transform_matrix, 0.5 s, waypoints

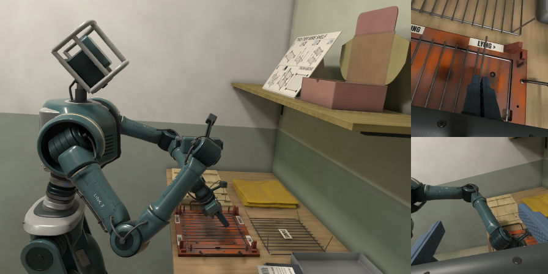R 417 -148 441, -1 100 -9, 100 1 0, 110. L 578 8 80, 63 -1 -77, -1 -100 0, 2. Base. Camera 285 -1214 691, 14 97 -21, 99 -13 9
right matrix: 0.003 1.000 -0.015 0.417 0.094 0.015 0.995 -0.148 0.996 -0.005 -0.094 0.441; gripper: 0.110
left matrix: 0.773 -0.007 0.635 0.578 -0.002 -1.000 -0.007 0.008 0.635 0.004 -0.773 0.080; gripper: 0.002
base: 0.000 0.000 0.000

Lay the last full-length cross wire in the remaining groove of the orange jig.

right matrix: 0.003 1.000 -0.015 0.417 0.094 0.015 0.995 -0.148 0.996 -0.005 -0.094 0.442
left matrix: 0.772 -0.006 0.635 0.577 0.004 -1.000 -0.013 -0.012 0.635 0.013 -0.772 0.072; gripper: 0.000
